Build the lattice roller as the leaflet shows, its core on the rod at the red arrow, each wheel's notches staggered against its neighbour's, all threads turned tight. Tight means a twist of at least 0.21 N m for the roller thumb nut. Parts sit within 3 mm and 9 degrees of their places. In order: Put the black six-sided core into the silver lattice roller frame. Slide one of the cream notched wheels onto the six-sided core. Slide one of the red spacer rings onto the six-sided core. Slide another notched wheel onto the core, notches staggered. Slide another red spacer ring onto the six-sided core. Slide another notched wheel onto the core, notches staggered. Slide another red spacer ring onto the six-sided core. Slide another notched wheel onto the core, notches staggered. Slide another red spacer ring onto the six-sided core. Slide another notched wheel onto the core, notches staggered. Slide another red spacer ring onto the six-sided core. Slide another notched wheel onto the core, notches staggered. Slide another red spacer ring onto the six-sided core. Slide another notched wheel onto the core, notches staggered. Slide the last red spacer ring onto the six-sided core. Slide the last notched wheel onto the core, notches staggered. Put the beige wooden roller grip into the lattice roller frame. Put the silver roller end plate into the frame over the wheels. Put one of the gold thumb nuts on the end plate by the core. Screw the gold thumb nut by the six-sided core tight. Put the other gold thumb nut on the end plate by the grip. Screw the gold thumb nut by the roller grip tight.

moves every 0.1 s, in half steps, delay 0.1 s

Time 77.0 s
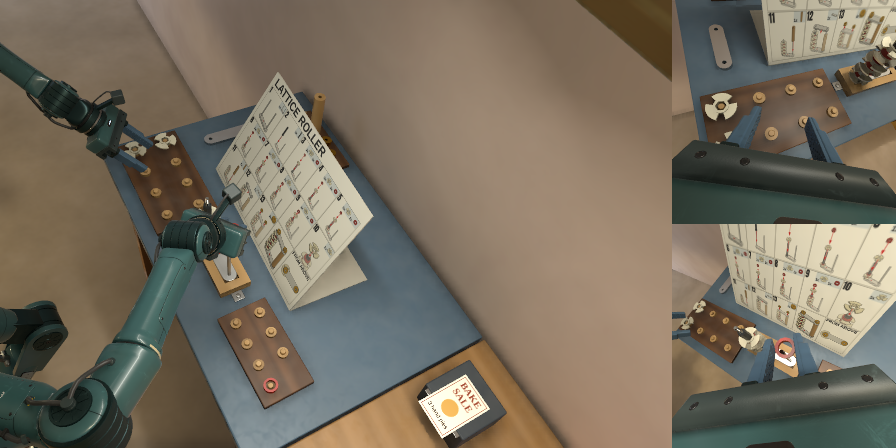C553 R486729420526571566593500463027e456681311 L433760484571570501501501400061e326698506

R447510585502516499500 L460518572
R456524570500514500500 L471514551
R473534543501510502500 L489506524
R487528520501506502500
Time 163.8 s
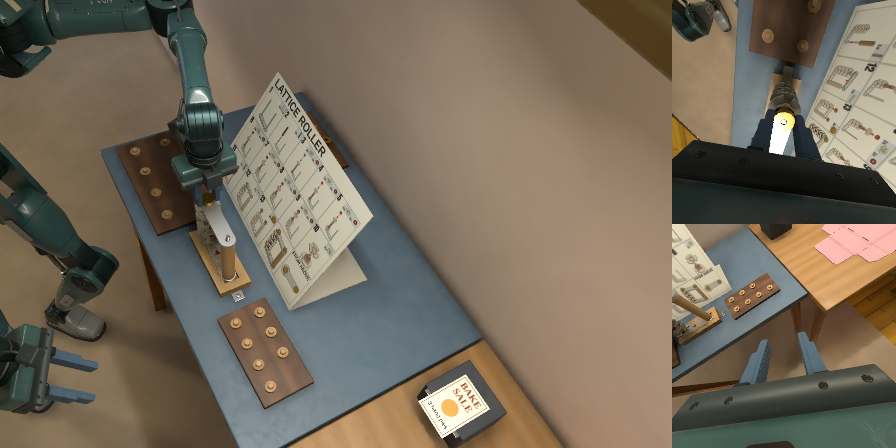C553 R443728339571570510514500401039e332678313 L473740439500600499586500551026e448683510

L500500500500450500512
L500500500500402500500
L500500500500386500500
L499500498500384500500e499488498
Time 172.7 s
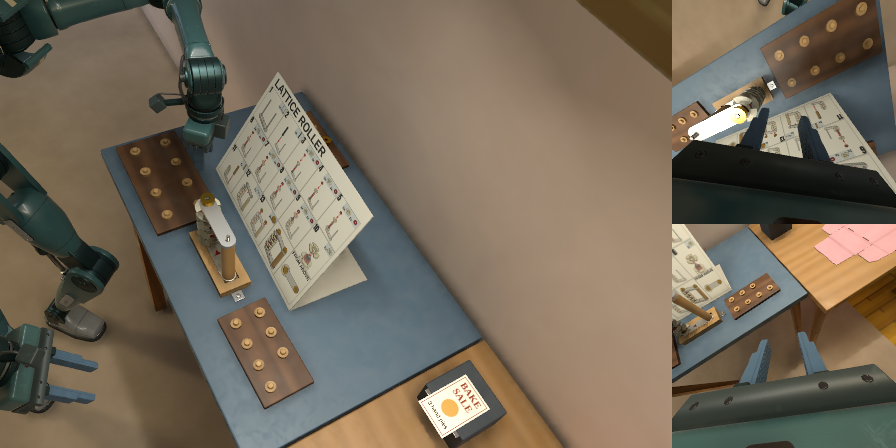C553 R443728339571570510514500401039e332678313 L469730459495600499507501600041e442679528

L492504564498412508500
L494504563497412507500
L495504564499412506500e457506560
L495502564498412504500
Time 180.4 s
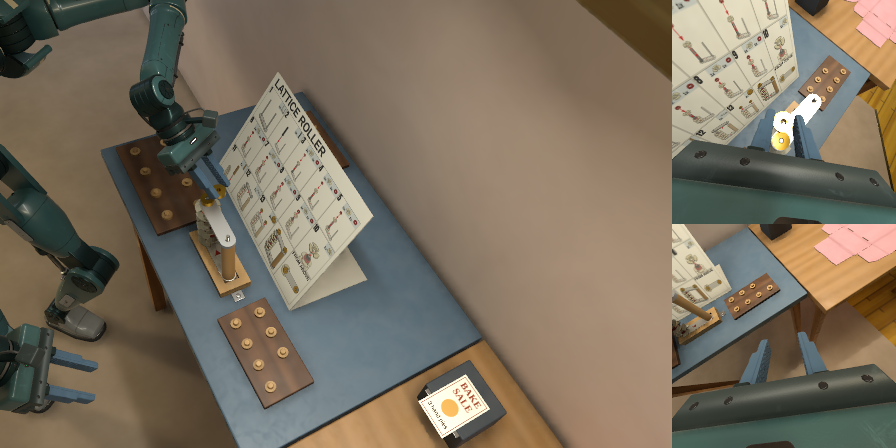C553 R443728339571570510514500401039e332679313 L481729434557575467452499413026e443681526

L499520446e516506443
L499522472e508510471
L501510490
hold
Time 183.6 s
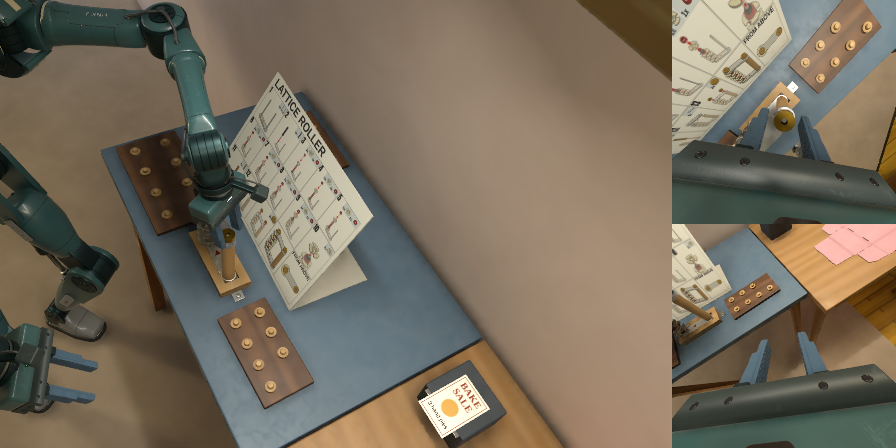C553 R443728339571570510514500401039e332678313 L486739417513599492451499413042e450681492

L498500501509452522500
L499500503504424514500
L500500500502404503500
L500500500502396499500
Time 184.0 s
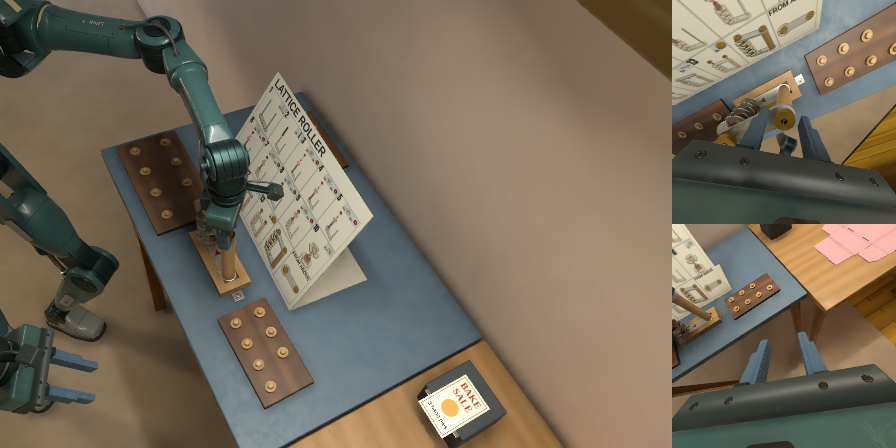C553 R443728339571570510514500401039e332678313 L486739417500600499484499401042e449682483

L500500500500394500500
L501500502500392500500
L501500502500394500500
L500500500500394500500
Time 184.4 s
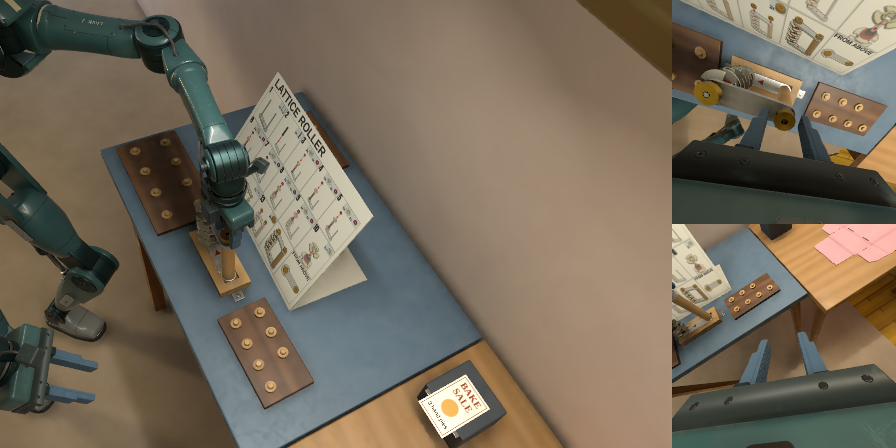C553 R443728339571570510514500401039e332678313 L486739417500600499568500427042e449682483

L500500500500394500500
L500500500500394500500
L500500500500402500500
L500500500500440500500
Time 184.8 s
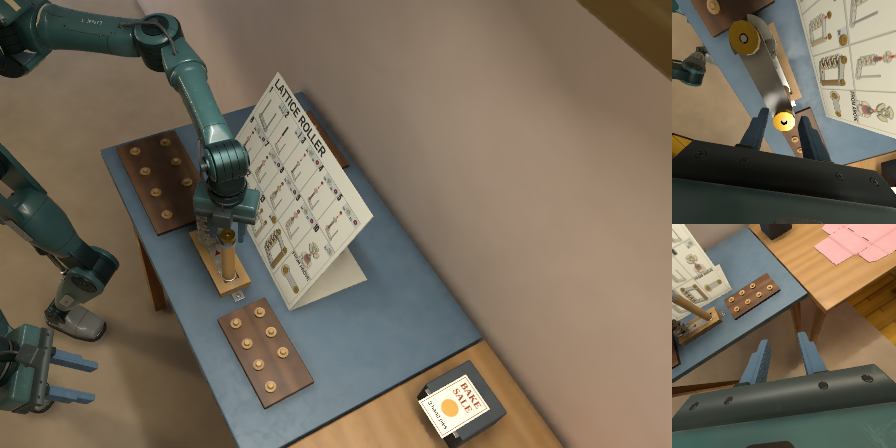C553 R443728339571570510514500401039e332678313 L486739417500600499600500499042e448681483

L500500500500480500500
hold
hold
L500500500500500500460
L500500500500500500460
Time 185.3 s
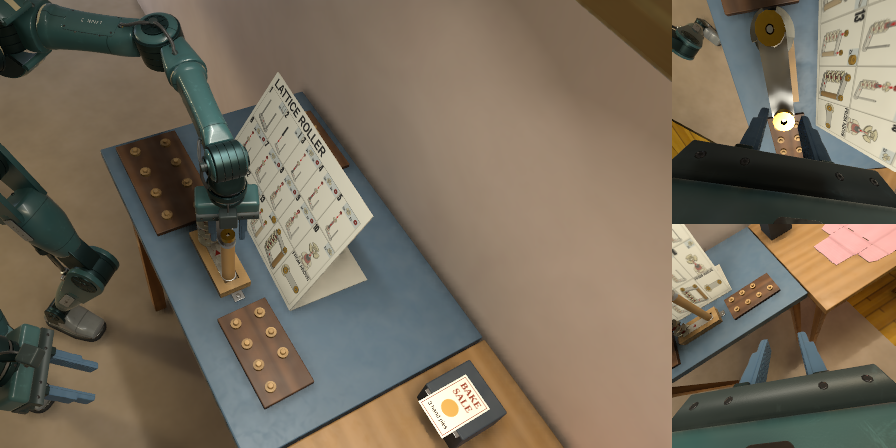C553 R443728339571570510514500401039e332678313 L486739417500600499599500516042e448681483

L500500500500500500462
hold
hold
L500504500
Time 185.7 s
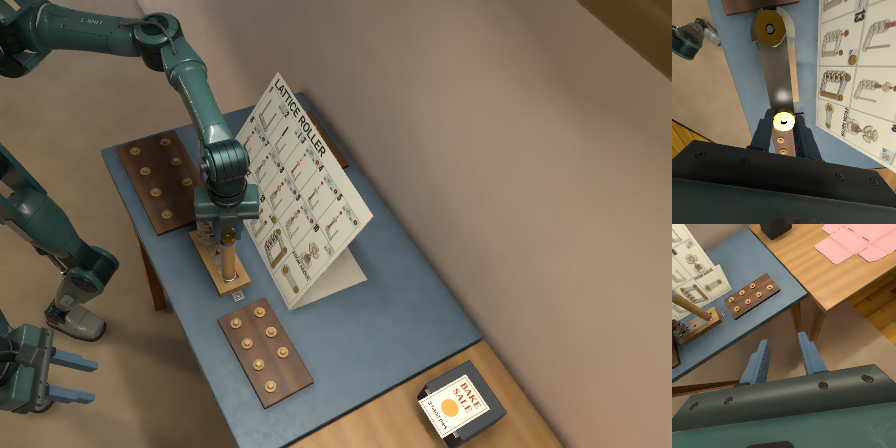C553 R443728339571570510514500401039e332678313 L486739417500600499599500517027e448681483

L500506500500508500500
L500506500500550500500
L500506500500594500500
L500506500500612500500e500498500
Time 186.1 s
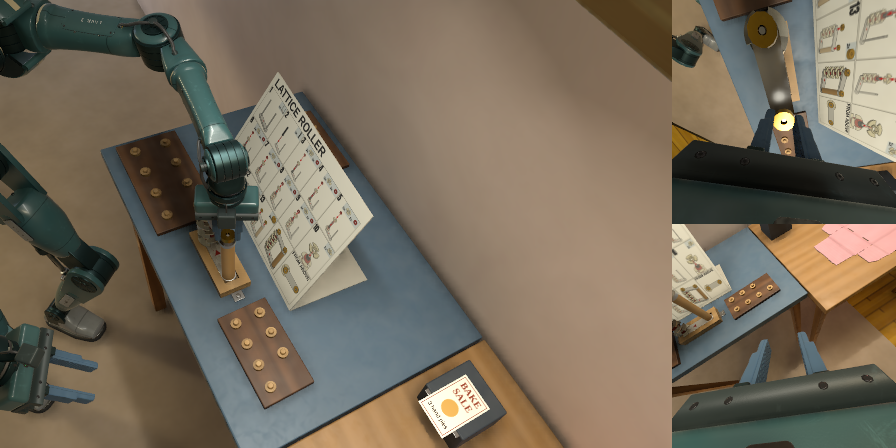C553 R443728339571570510514500401039e332678313 L486739417500600499600500501026e448681483

L500506500500616500500
L500506500500618500500
L500506500500616500500
L500506500500616500500
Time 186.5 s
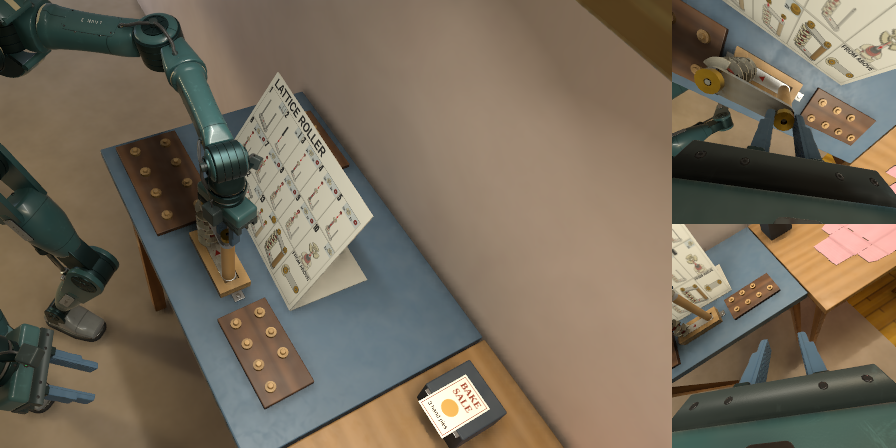C553 R443728339571570510514500401039e332678313 L486739417500600499565499424026e448681483

L500506500500616500500
L500506500500618500500
L498506501500618500500
L498506501500618500500
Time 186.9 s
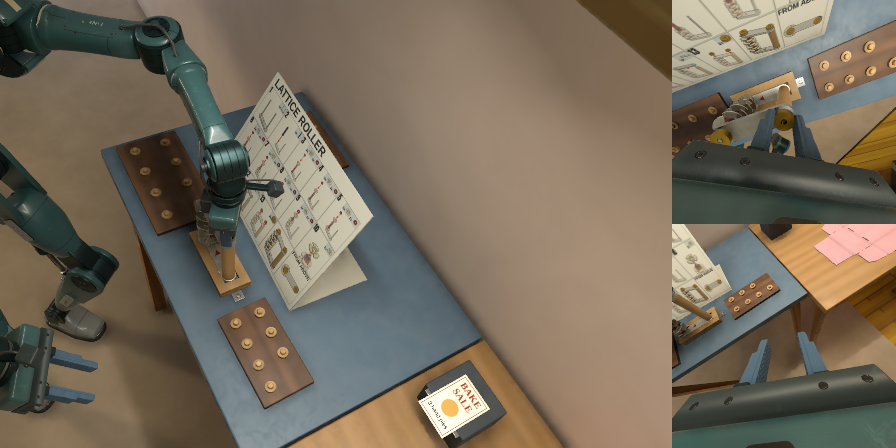C553 R443728339571570510514500401039e332678313 L486739417500600499483499401026e449682482

L498506501500618500500
L498506501500618500500
L501506502500616500500
L501506502500616500500
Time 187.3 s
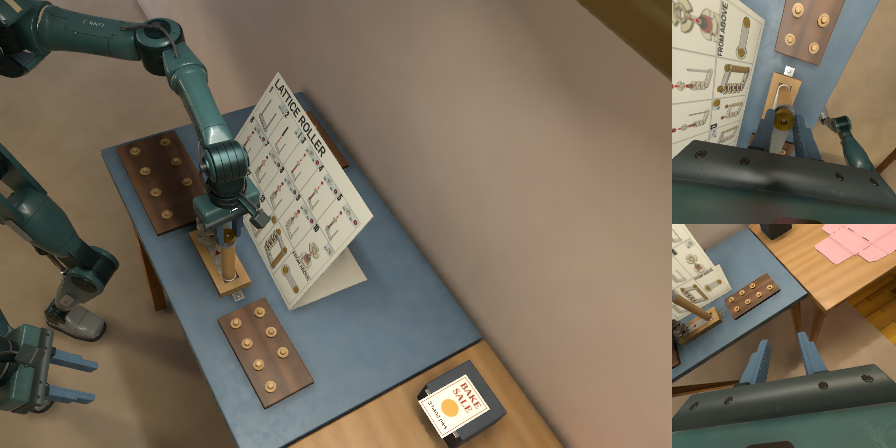C553 R443728339571570510514500401039e332678313 L486739417500600499418500442026e449684483

L498506501500618500500
L498506501500616500500
L501506502500616500500
L501506502500618500500
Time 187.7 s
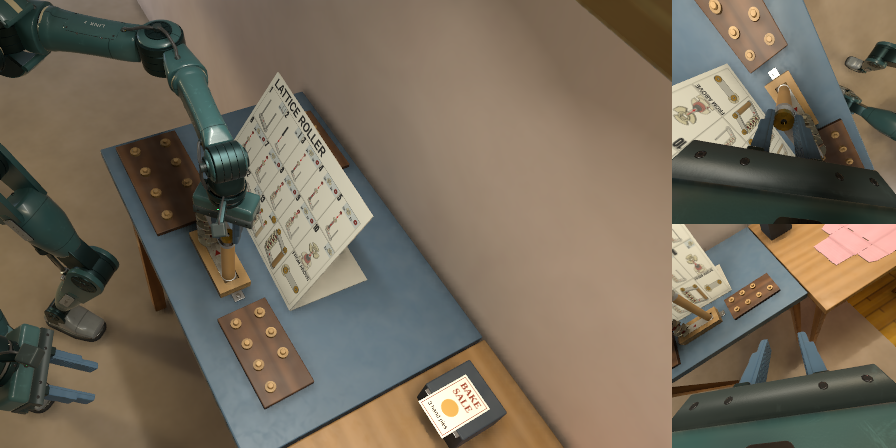C553 R443728339571570510514500401039e332678313 L486739417500600499403500526026e449685483

L501506502500616500500
L500506500500616500500
L500506500500616500500
L500506500500616500500
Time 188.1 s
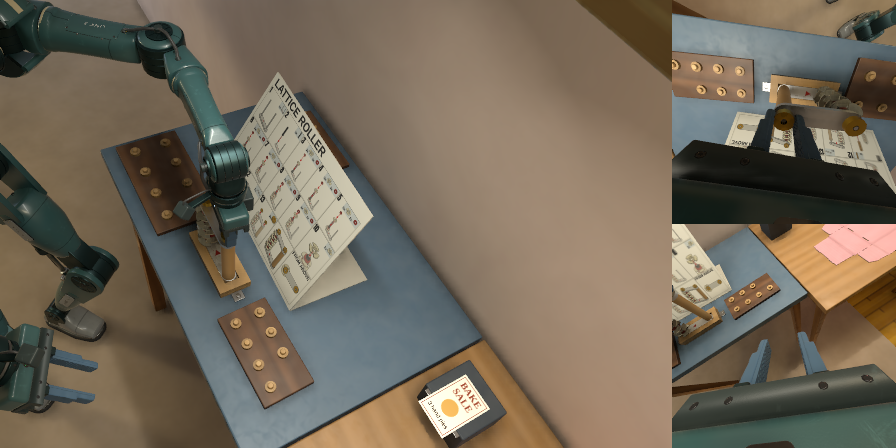C553 R443728339571570510514500401039e332678313 L486739417500600499469501595026e449685483

L500506500500618500500
L500506500500618500500
L500506500500610500500
L500504500500568500500
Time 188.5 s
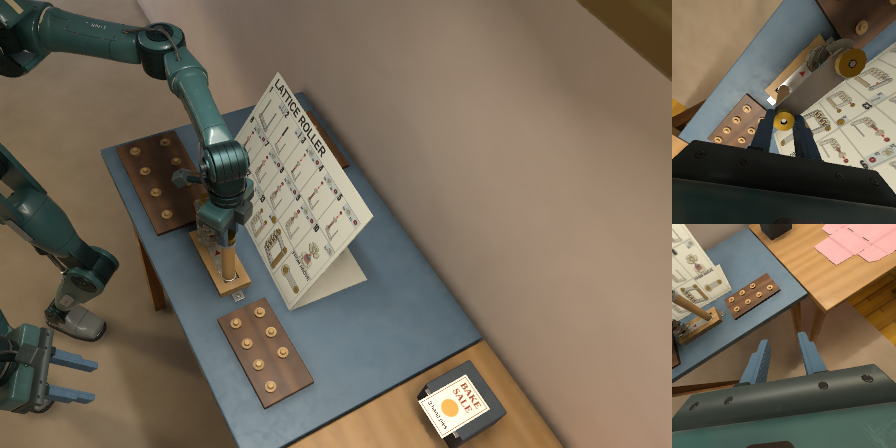C553 R443728339571570510514500401039e332678313 L486739417500600499554501584026e449686483

L500504500500524500500
hold
hold
L500504500500452500512
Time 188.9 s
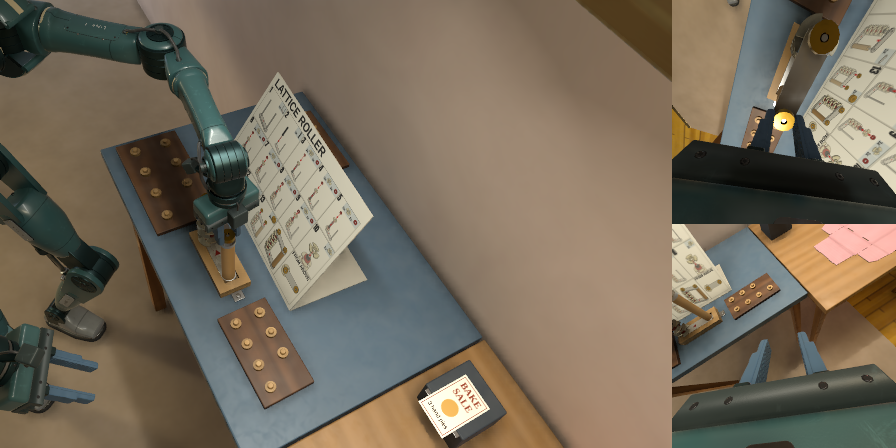C553 R443728339571570510514500401039e332678313 L486739417500600499576500565026e449686483

L500504500500402500500e501494497
L500504500500384500500
L500500500499384498500
L500500500500384500500
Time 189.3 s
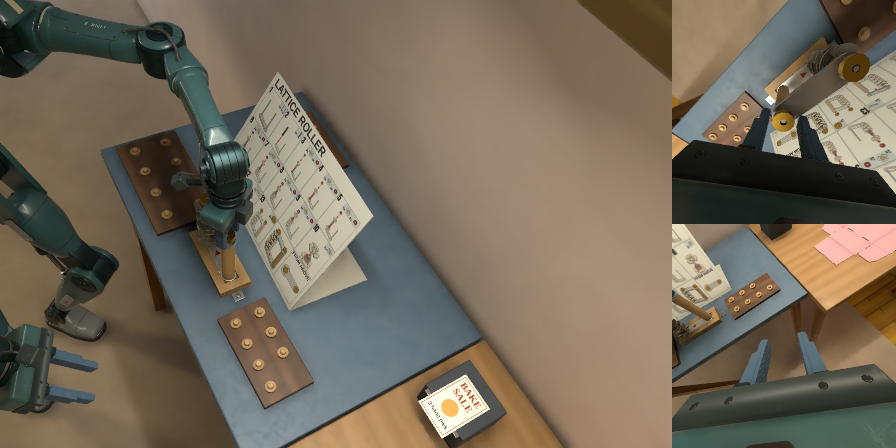C553 R443728339571570510514500401039e332678313 L486740417500600499528501596038e449685483

L500500500500384500500
L500500500500384500500
L500500500500384500500
L500500500500384500500
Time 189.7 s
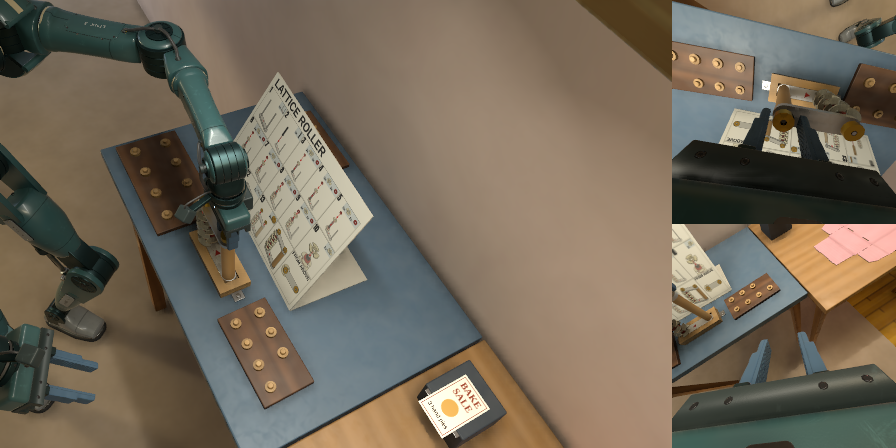C553 R443728339571570510514500401039e332678313 L486740417500600500443500582038e449685483

L500500500500384500500
L500500500499384498500
L500498500499384498500
L500498500500384500500e498492501
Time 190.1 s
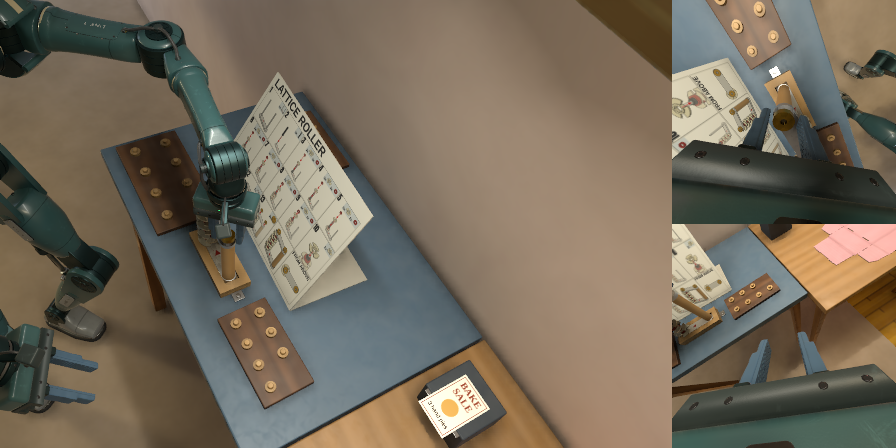C553 R443728339571570510514500401039e332678313 L486740417500600499400500507038e449685483

L500500500500384500500
L500500500500384500500
L500500500500384500500
L500500500500384500500
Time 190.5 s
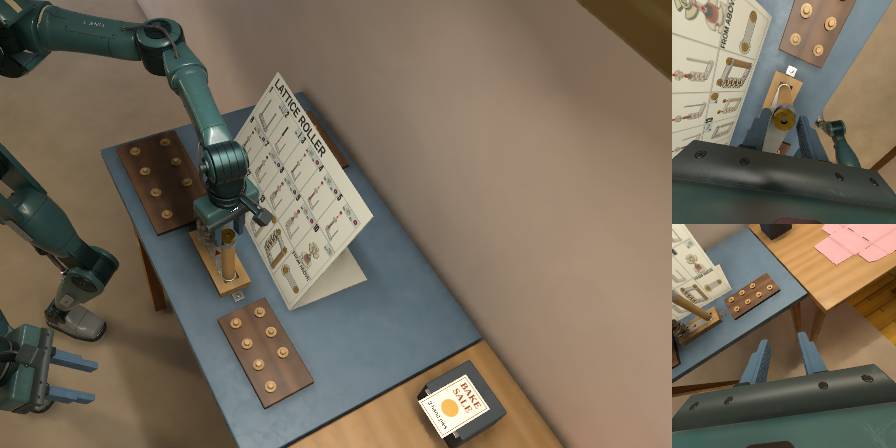C553 R443728339571570510514500401039e332678313 L486740417500600499432500427038e449684483

L499500498500384500500
L500500500500384500500
L500500500500384500500
L501500502500384500500e498488501
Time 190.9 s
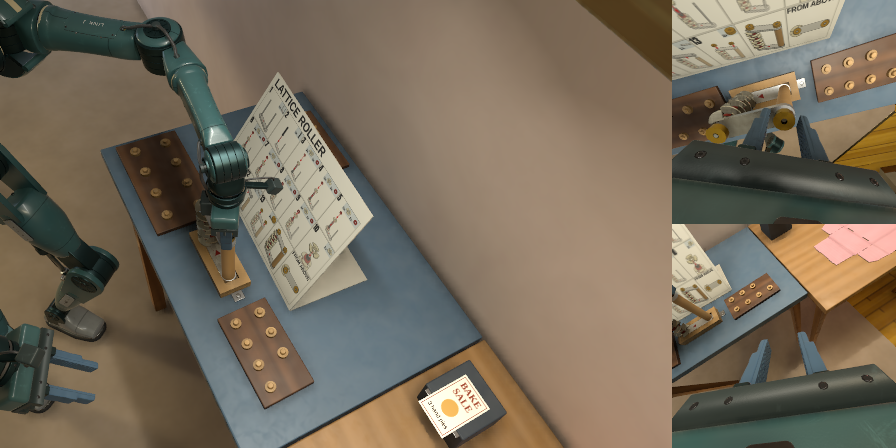C553 R443728339571570510514500401039e332678313 L486740417500600499515499401038e449683483

L500500500500386500500
L500498500500384500500
L500500500500384500500
L500500500500382500500
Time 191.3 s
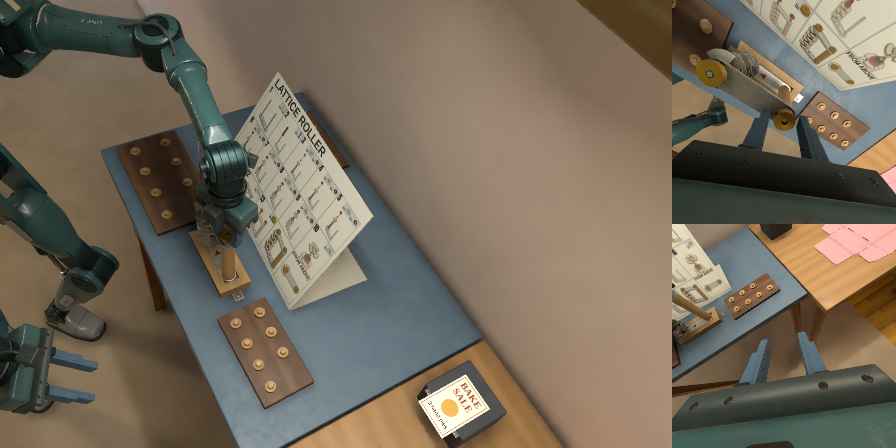C553 R443728339571570510514500401039e332678313 L486739417500600499586499448038e448681483

L500500500500390500500
L500498500500432500500
hold
hold
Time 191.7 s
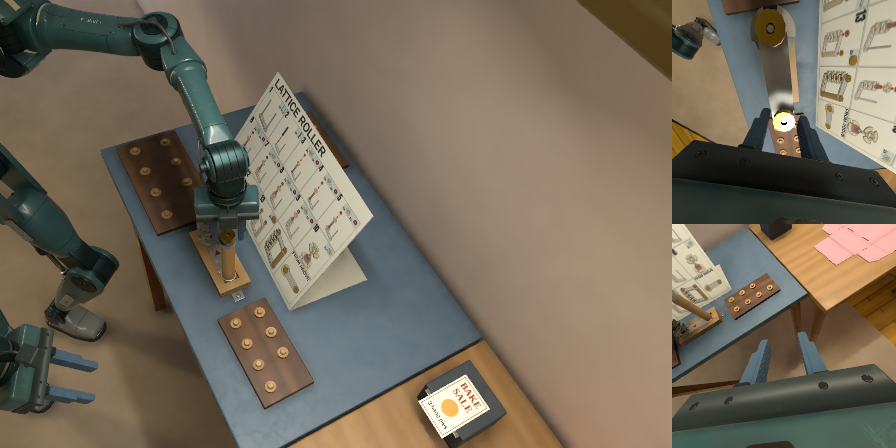C553 R443728339571570510514500401039e332678313 L486739417500600499598500520038e448680483

hold
L500500500500500500462
hold
hold
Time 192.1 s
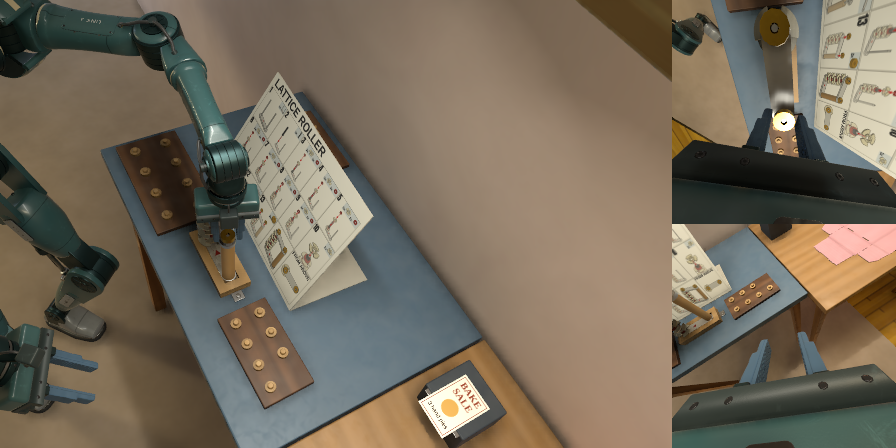C553 R443728339571570510514500401039e332678313 L486739417500600499598500521028e448680483

hold
L500500500500526500500
L500500500500574500500
L500502500500606500500
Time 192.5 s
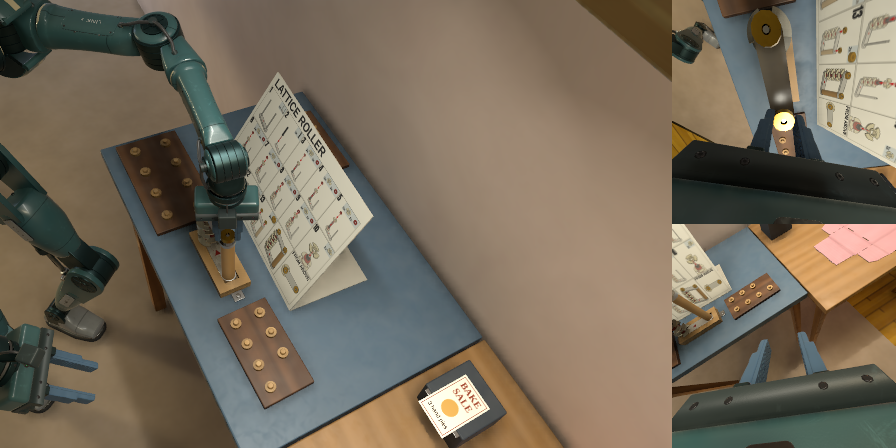C553 R443728339571570510514500401039e332678313 L486739417500600499600500505026e448680483

L500502500500616500500
L500502500500616500500
L500502500500618500500
L500502500500616500500
